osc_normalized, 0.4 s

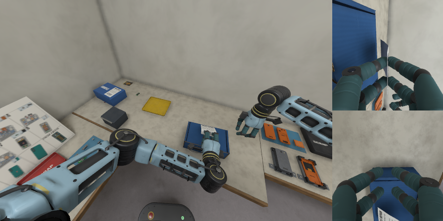R 458 -358 155, 0 0 -100, -97 26 0, 12, tips 19 -14 131, 19 14 131, -19 14 131, -19 -14 131. L 436 -193 149, 92 -24 -31, 30 -8 95, 0, tips 19 5 131, 19 -5 130, -19 -5 130, -19 6 130. Base. Head 3 46. Camera 134 1 622, 69 4 -72, 5 -100 0

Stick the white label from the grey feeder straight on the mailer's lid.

[0.118, 0.291, -0.025, 0.000, 0.000, 0.000, 0.79, 0.000, 0.000, 0.000, 0.000, 0.000, 0.000, 0.000, 0.000, 0.000, 0.000, 0.000, 0.000, -0.010, 0.003, -0.159, 0.013, 0.047, 0.000, 1.00, 0.000, 0.000, 0.000, 0.000, 0.000, 0.000, 0.000, 0.000, 0.000, 0.000, 0.000, 0.000, 0.000, 0.000, 0.000, 0.000, 0.000]
